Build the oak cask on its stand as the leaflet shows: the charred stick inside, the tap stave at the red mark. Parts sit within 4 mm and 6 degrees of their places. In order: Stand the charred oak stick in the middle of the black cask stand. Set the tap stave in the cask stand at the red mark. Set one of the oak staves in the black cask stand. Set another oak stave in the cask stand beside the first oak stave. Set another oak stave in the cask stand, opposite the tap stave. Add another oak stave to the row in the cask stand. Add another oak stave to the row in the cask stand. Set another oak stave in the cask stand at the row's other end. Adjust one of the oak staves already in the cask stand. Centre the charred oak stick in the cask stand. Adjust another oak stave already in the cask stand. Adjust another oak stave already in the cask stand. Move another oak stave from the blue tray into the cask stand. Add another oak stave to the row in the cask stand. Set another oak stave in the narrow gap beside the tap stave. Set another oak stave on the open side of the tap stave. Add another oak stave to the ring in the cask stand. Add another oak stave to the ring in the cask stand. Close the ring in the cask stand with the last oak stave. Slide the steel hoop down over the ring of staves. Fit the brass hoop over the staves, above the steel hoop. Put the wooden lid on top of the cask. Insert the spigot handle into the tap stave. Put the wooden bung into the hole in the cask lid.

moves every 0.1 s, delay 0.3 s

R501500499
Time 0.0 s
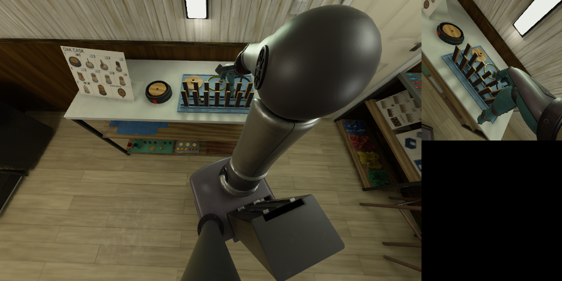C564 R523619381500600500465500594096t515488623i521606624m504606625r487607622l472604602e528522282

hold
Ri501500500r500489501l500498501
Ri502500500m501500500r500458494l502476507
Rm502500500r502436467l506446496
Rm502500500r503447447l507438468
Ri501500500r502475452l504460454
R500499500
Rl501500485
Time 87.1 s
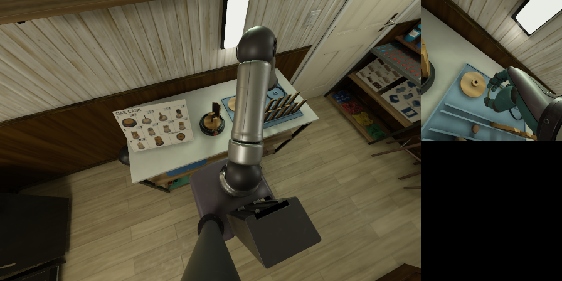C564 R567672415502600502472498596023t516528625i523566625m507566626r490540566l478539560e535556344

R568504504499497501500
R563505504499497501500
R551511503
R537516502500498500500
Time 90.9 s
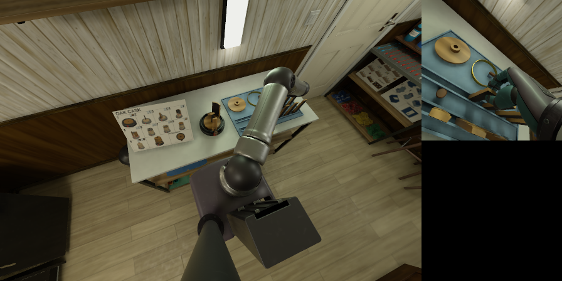C564 R611690419500600500465500594006t515536625i524558625m506557626r490540563l479539557e565589352

hold
Rr500501498
R499494499
R499486499t500509497r500501499l500501499
R497475498500498500500
R492465498500493500500
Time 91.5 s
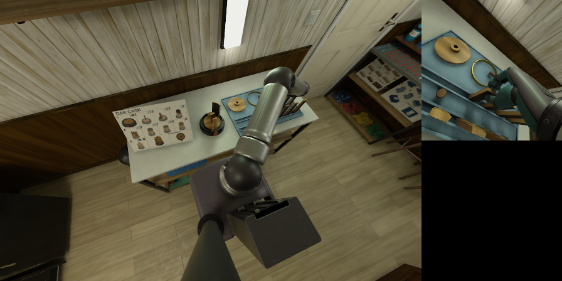C564 R611690419500600500465500594006t515536625i524558625m506557626r490540559l479540553e565589352

R485457498499486499500r500502499
R475451497499478499500e490474495
R465450496498476499500e485470494
R456452495499478499500e477467495
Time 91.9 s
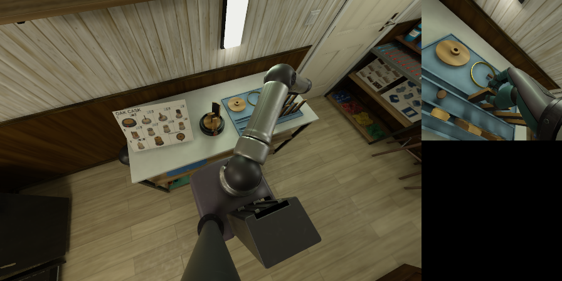C564 R610683419500600500462500593006t515536625i524558625m506557626r490541558l479541552e563585352

R448459495499484499500e468465495
R442467495499491500500e462463493
R438473494
R436476494
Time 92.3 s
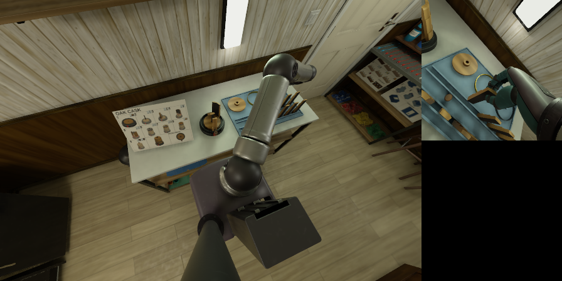C564 R600667419502600499441502580006t515536625i524558625m506557626r490542557l479541552e558575350

R436477494
R436477494
R437477494
R437477494
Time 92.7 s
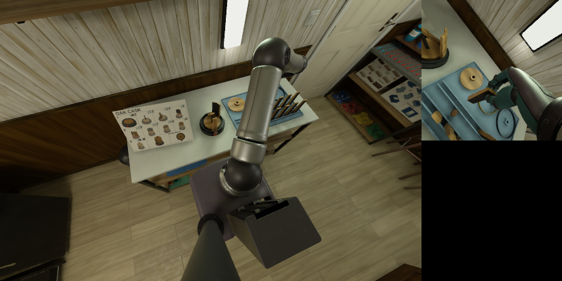C564 R580657417502600498435503576006t515536624i524558625m506557626r490542557l479541552e544562347

R438477494
R440478494
R446480495
R453483495
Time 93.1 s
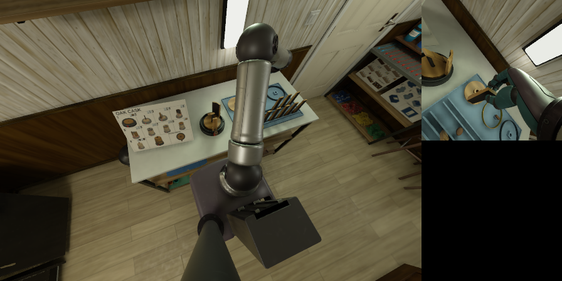C564 R559650416502600498435503576006t515536624i524558625m506557626r490542557l479541552e531552341

R463487496
R473490497
R484493498
R492496498
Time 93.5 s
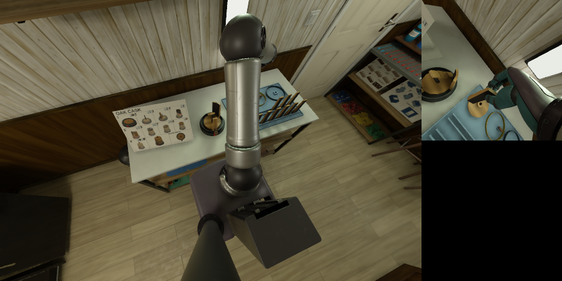C564 R540643414502600498435503576006t515536624i524558625m506557626r490542557l479541552e520545333

hold
R500499499
hold
hold
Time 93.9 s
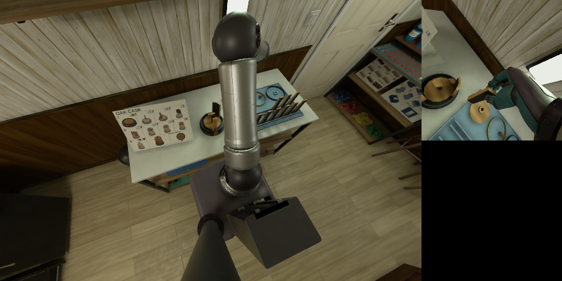C564 R533641414502600498435503576006t515536624i524558625m506557626r490542557l479541552e517543330

hold
hold
R501499499
R502500499
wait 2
R500499499
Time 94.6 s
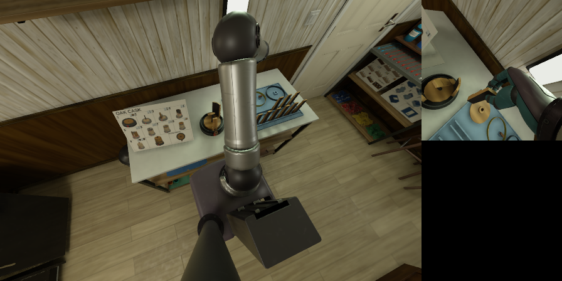C564 R533641414502600498435503576006t515536624i524558625m506557626r490542557l479541552e517543330

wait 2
R492499498
R482499497501499500500e497496495
R467499496501498501500
R455499495502497501500
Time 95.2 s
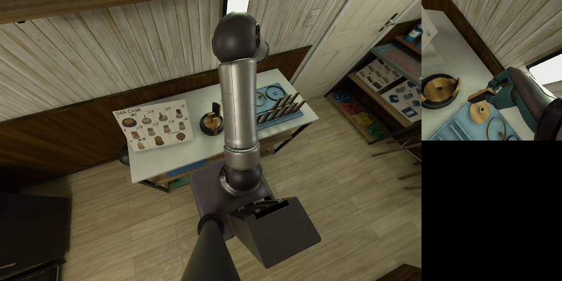C564 R533641414502600498435503576006t515536624i524558625m506557626r490542557l479541552e517543330

R444499494502497502500
R438499494503497502500
R435499493503497502500
R435500493502497502500
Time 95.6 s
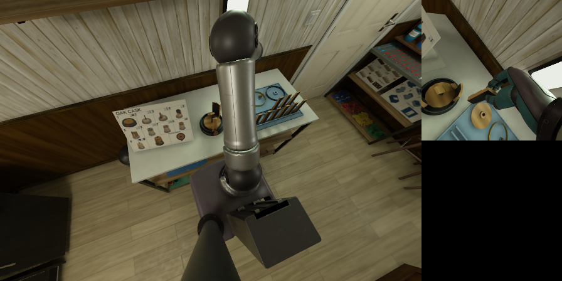C564 R524641413501600499433502574006t515536624i524558625m506557626r490542557l479541552e514541328

R441510494502497502500
R449522495t500508498i499495498
R467539498499499499500
R484553500496501496500
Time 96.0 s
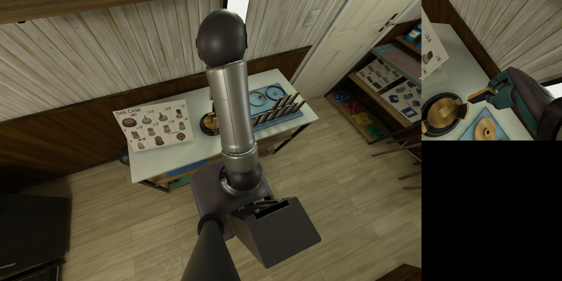C564 R503641412499600502431498572006t515536624i524558625m506557626r490542557l479541552e508539323

R497560502493502493500
R502560501492503492500
R505552497494502494500e491529525
R508542493497502497500
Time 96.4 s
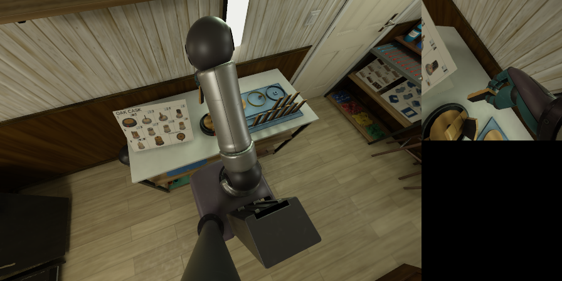C564 R489652411500600501430499571006t514535625i523557625m506557626r490542557l479541552e502544327

R509530492
R509521492
hold
R503505497
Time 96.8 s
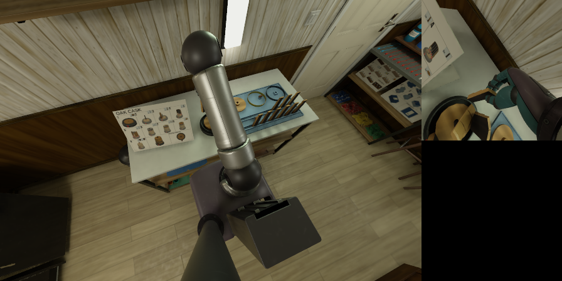C564 R491671410507599493432510572006t514535625i523557625m506557626r490542557l479541552e499553335

hold
hold
hold
hold
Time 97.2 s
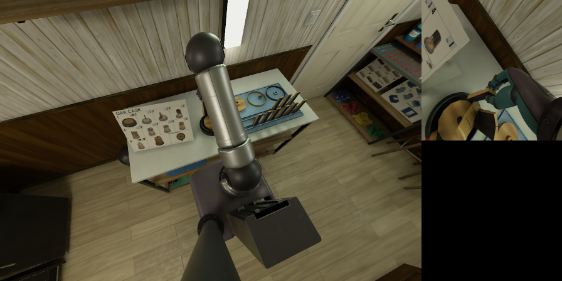C564 R492676409507599493432510573006t514535625i523557625m506557626r490542557l479541552e500555337

hold
R500499500500501499500
R500499500500502497500
R500500500499503496500
R500500499499503497500
R501499500500502498500
